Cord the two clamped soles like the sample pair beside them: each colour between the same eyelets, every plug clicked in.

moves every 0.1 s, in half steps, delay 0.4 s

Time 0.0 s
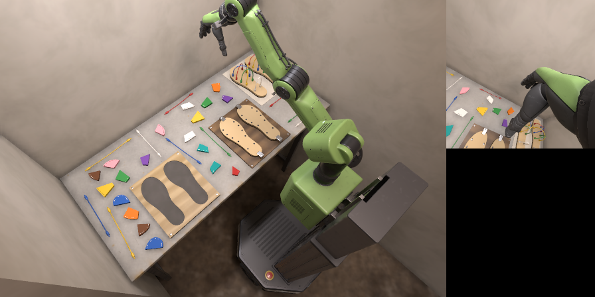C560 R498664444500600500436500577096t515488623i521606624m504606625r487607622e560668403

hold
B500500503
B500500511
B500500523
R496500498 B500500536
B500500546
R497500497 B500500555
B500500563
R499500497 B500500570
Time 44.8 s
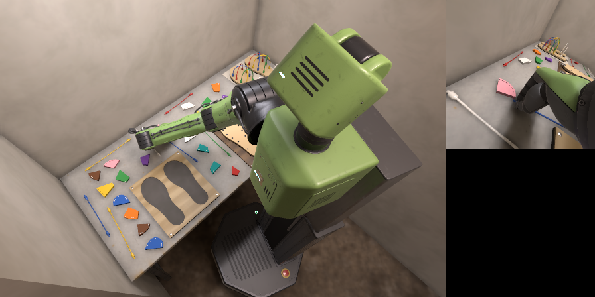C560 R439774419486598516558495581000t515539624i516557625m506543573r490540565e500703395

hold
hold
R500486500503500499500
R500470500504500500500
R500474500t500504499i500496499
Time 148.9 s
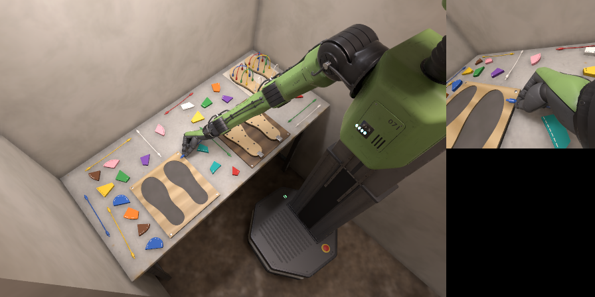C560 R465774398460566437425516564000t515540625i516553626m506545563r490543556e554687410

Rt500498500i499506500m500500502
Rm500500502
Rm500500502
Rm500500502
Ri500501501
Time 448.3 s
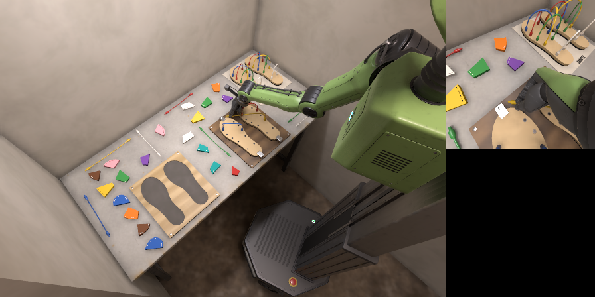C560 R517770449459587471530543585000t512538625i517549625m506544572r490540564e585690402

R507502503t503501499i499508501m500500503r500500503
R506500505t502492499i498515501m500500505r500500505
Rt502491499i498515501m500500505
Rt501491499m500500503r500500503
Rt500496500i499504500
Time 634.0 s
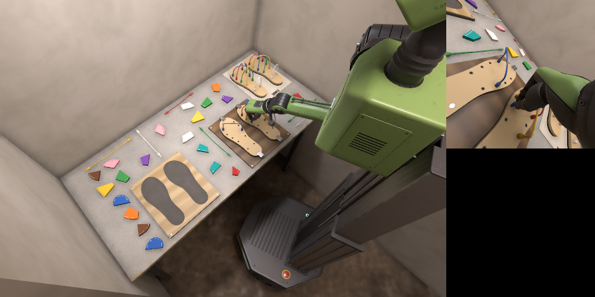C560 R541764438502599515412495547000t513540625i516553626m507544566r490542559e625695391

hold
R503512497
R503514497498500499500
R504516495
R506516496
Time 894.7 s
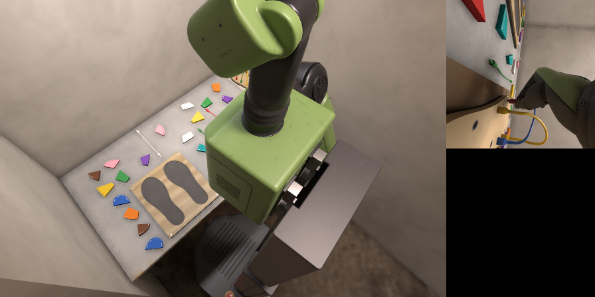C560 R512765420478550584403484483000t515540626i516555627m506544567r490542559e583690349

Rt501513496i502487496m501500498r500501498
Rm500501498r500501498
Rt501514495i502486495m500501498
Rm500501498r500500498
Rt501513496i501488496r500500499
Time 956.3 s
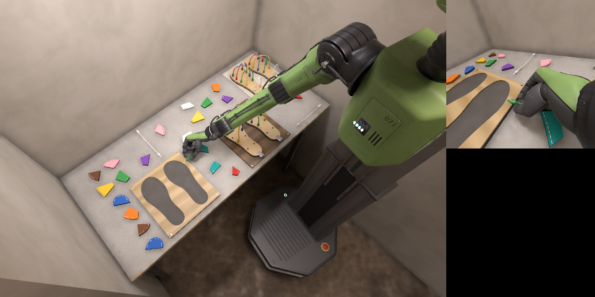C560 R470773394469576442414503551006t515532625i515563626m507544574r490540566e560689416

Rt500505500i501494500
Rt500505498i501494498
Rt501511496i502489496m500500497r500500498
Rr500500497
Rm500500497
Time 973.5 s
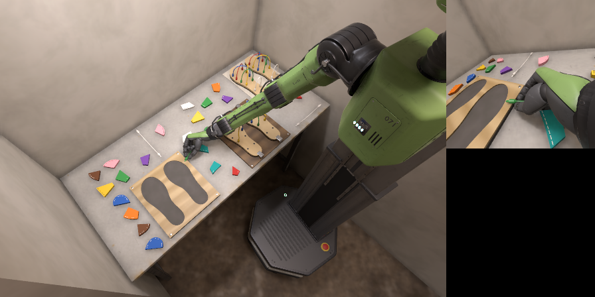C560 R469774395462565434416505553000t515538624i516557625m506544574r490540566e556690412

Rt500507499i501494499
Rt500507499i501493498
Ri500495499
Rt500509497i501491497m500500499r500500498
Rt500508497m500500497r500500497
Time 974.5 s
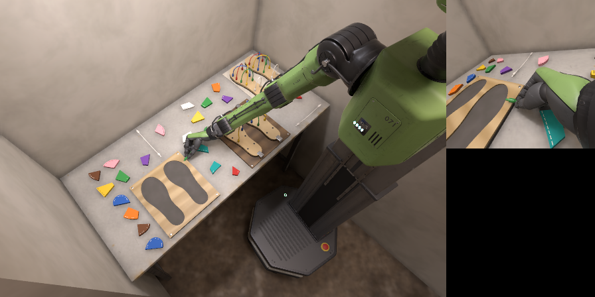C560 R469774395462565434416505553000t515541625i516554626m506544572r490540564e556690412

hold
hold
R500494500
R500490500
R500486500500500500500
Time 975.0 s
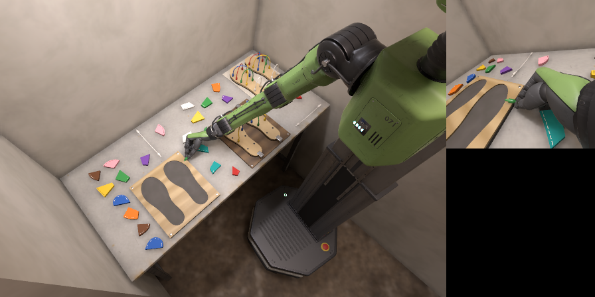C560 R469774395462565434416505553000t515540626i517553626m506544568r490541561e556690412

R500484500498500499500
R500486500
R501490498
hold
hold
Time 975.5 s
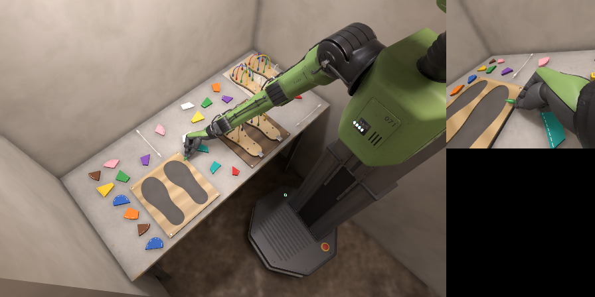C560 R469772395463564433415506553000t515540626i517553626m506544568r490541560e558689415

hold
R502504501
R501510503
R501514503
R502514501502500501500
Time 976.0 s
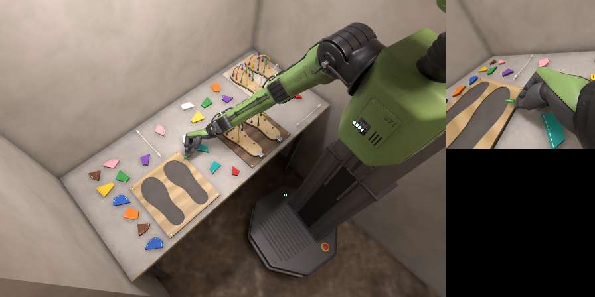C560 R469771395463564433415507553000t515540626i517553626m506544568r490541560e559688416

R503512499
R502508501
R502504501
Ri501492497
Rt500506498i500496498m500500501r500500501
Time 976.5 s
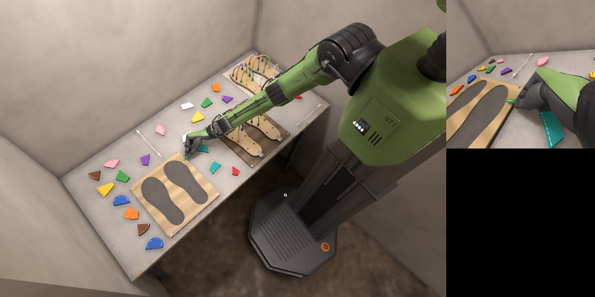C560 R469774396462564433415506553000t515540626i517553626m506544568r490541560e557689413

R500500500t500498499i500502499m500500504r500499504
Rt500492499i499506499m500500506r500499505
Rt500491499i499506499
Rt500492499i499506499m500500502r500500502
Rt500497500i499503500
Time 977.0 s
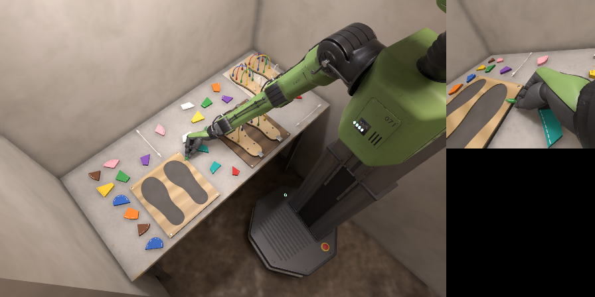C560 R469774396462564433415506553000t515541625i516555626m506544570r490541562e556689412

Ri500501500
hold
hold
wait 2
R499500497
R497500497
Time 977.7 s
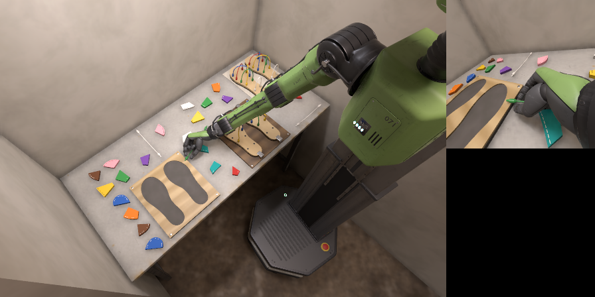C560 R469774396462565434415506553005t515532624i516561625m506544574r490540566e556689412

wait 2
Rt500505500i500498501
Rt500506500i500497501
Ri500496500
Rt500505500i501493500
Rt500505500i501494500
Rt500505500i501494500
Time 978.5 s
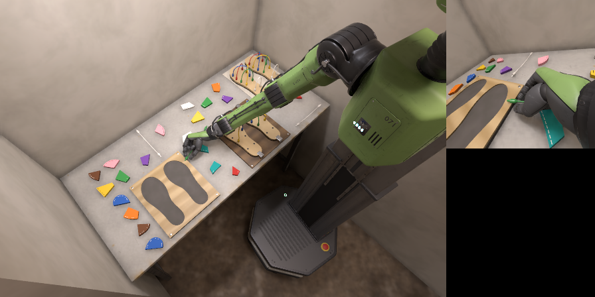C560 R469774395462565434416505553003t515534625i516561626m506544574r490540566e556689412

Rt500503499
Rt500509497i501491497m500500499r500500499
Rm500500497r500500497
hold
Ri501494498m500500497r500500497
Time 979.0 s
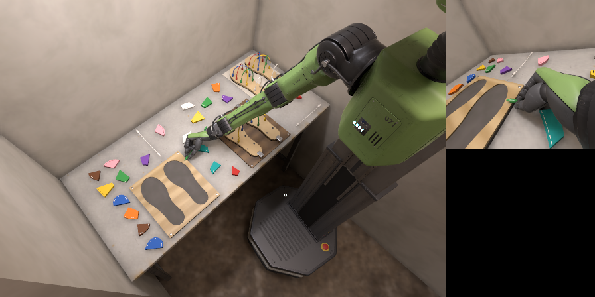C560 R469774395462565434416505553000t515539625i516555627m506544574r490540566e556689412

Rm500500497r500501498
Rm500500497r500501498
hold
hold
R499492502
R498482504
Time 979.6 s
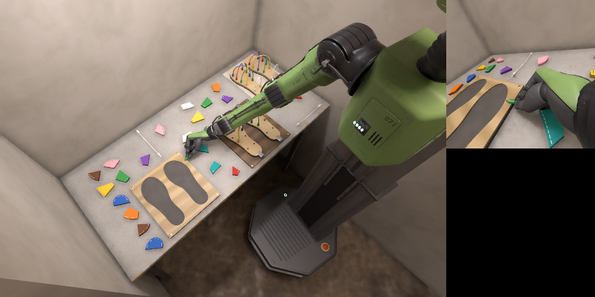C560 R469774395462565434416505553000t515538625i517552626m506544569r490541561e556689412

R498462510499498497500
R500444515
R504426515498496495500
R509418515498496495500t500511497i501492498m500500499r500501499
R513410528500496491500t501512496i502491497m500500498r500501498
R515410540501494489500t501512497
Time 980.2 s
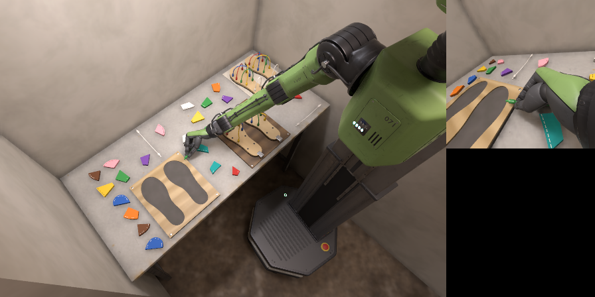C560 R469769397463565433415506553000t515538625i517552626m506544568r490541561e560686420

R515420534502488490500t501512496i502489496m500501498r500500498
R516436518505482494500t501513496i502487496m500501498
R510466502510476502500m500501498r499501498
R503490497515472511500t500511496i501488496m500500498
R500500496517470516500t500508497i500491497m500500499
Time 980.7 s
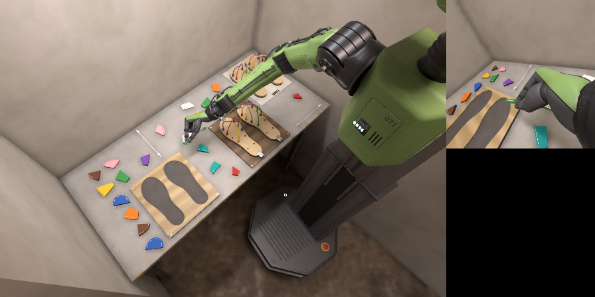C560 R472747405471568432414513549000t515540625i517553626m506544566r490542559e562666444

R499502497518470519500t500507498i500493498m500499501r500499501
R499502497518472519500m500499503r501499502
R500502496518472519500
R501500494515472520500m500500502r500499502
R502498496515474520500
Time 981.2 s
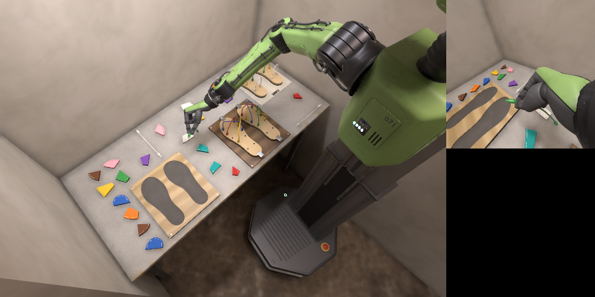C560 R474741405482574435404502528000t515540625i516553626m506545564r489543557e559660448

R502498496517474521500m500500501
R504498495517474521500
R505496494517474521500
R504496495516474523500
R506496496516474523500
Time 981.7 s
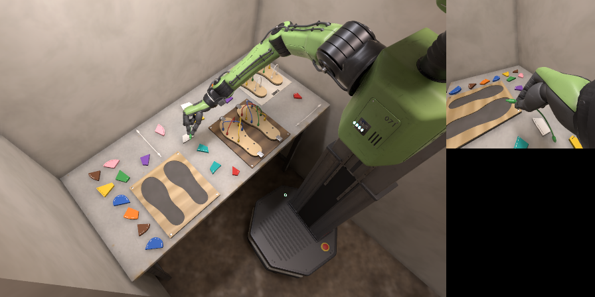C560 R474741405484580443402482502000t515540625i516553626m506544567r490541560e559662447

R509496495516474523500
R509496495516474523500
R511496496516476523500
R511496496515476525500
R512494497515476525500
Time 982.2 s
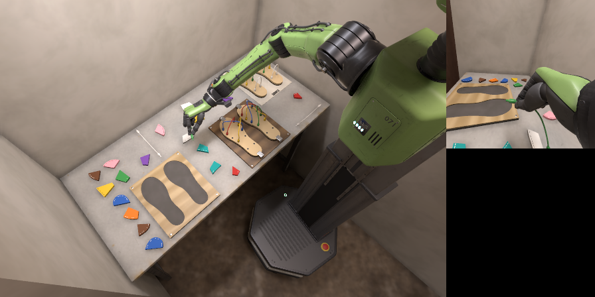C560 R475740404479585451410464475000t515540625i516553626m506544567r490541560e559662446

R514494498515476525500
R516496499515476525500
R518496499515476525500
R521496498515476525500
R522496499515476525500
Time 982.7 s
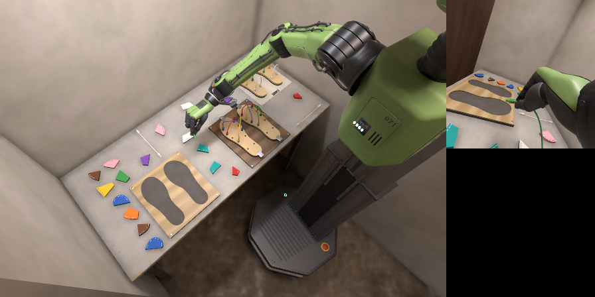C560 R477739403470586458429451450000t515540625i516553626m506544567r490541560e560662446

R522496499514478526500
R525498503514478526500
R529498504514478526500
R531496505514476526500
R532496506514476526500
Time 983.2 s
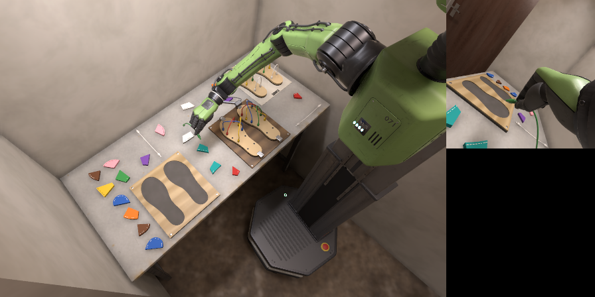C560 R482738403458583463454445430000t515540625i516553626m506544567r490541560e561661448

R537498506514478526500
R541500508514478526500
R543498511514478526500
R545498512514476526500
R549498514514478526500
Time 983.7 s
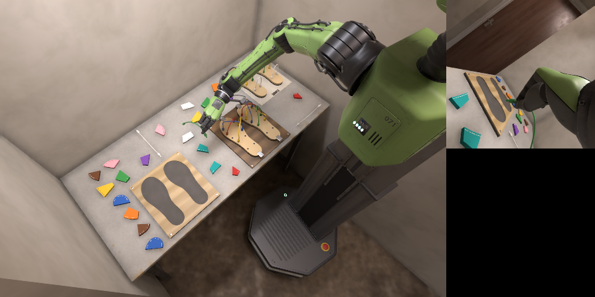C560 R489738405446576463484448416000t515540625i516553626m506544567r490541560e564659450

R552496515513478528500
R558494518512478527500
R563496520512476527500
R566494524512476527500
R569492527512478527500
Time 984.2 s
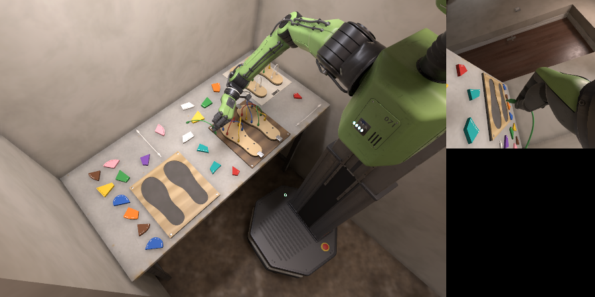C560 R501737408436566461514459410000t515540625i516553626m506544567r490541560e568655452

R574490530512478527500
R576486531512478527500
R569484527509482524500
R557486524506486520500
R539490516505490513500
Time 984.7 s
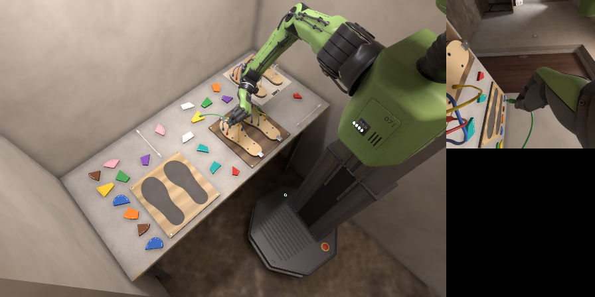C560 R518735414430553453541476412000t515540625i516553626m506544567r490541560e573649456

R522494510503494508500
R509496504
R504498502502500501500
hold
hold
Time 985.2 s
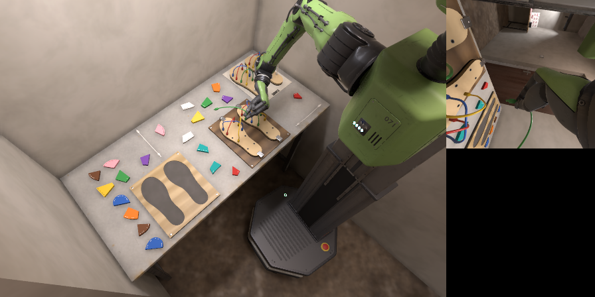C560 R533732420428543446556491418000t515540625i516553626m506544567r490541560e577643458

hold
hold
R499500497
hold
hold
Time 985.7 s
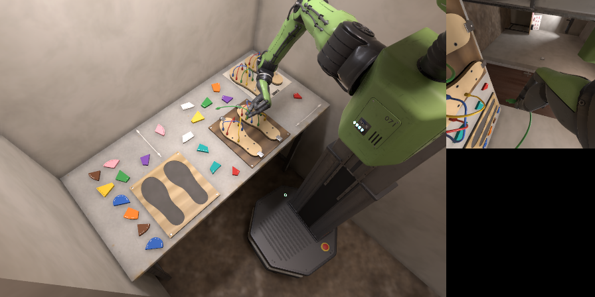C560 R534731421428543446556492418000t515540625i516553626m506544567r490541560e577643458

hold
hold
hold
hold
hold
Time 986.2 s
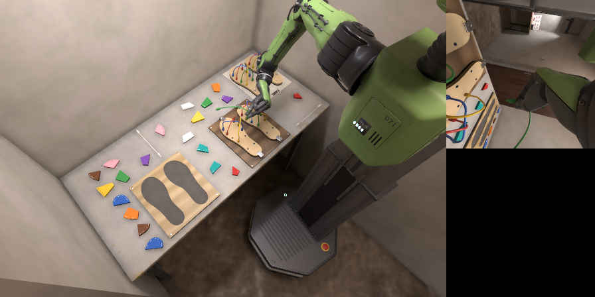C560 R534731420428543446556492418000t515540625i516553626m506544567r490541560e577643458

hold
hold
hold
hold
hold
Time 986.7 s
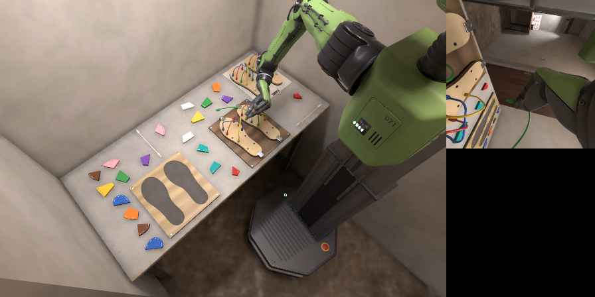C560 R534731420428543446556492418000t515540625i516553626m506544567r490541560e577643458

hold
hold
hold
hold
hold
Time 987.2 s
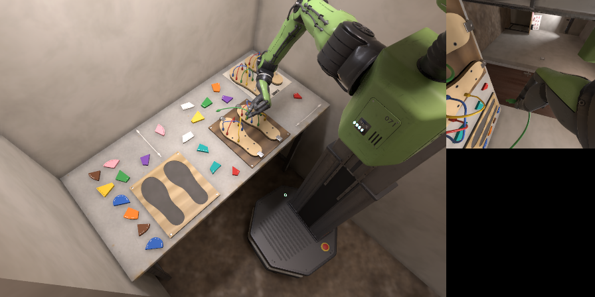C560 R534731420428543446556492418000t515540625i516553626m506544567r490541560e577643458

hold
hold
hold
hold
hold
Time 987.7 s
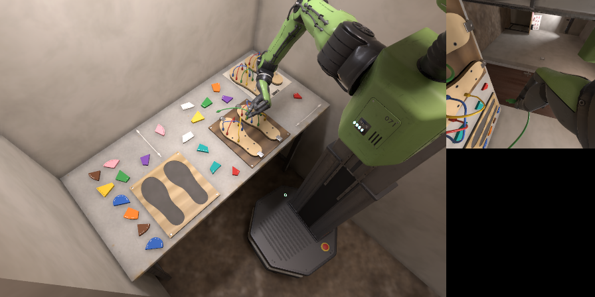C560 R534731420428543446556492418000t515540625i516553626m506544567r490541560e577643458

hold
hold
hold
hold
hold
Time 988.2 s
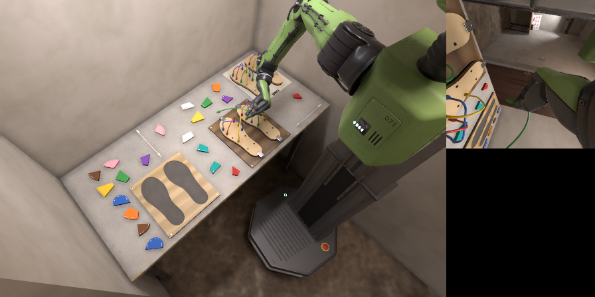C560 R534731420428543446556492418000t515540625i516553626m506544567r490541560e577643458

hold
hold
hold
hold
hold
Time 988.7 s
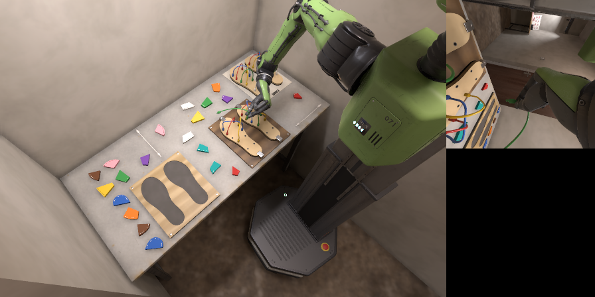C560 R534731420428543446556492418000t515540625i516553626m506544567r490541560e577643458

hold
hold
hold
hold
hold
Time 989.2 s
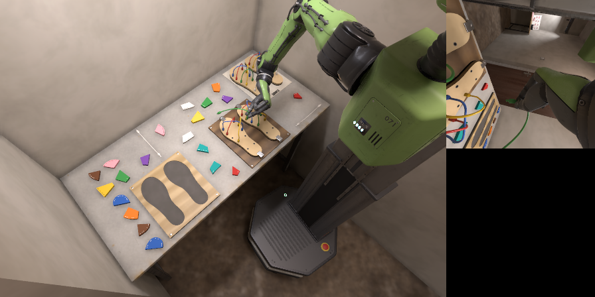C560 R534731420428543446556492418000t515540625i516553626m506544567r490541560e577643458

hold
hold
hold
hold
hold
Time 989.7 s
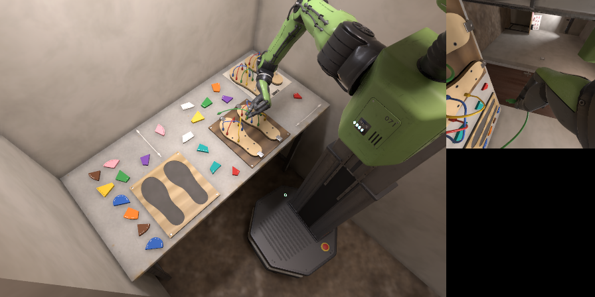C560 R534731420428543446556492418000t515540625i516553626m506544567r490541560e577643458

hold
hold
hold
hold
hold
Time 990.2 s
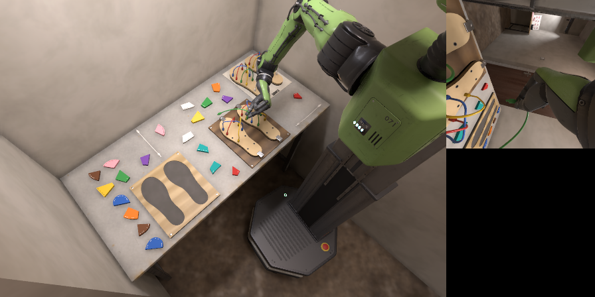C560 R534731420428543446556492418000t515540625i516553626m506544567r490541560e577643458

hold
hold
hold
R499500497
R495502491
R491504482502500501500
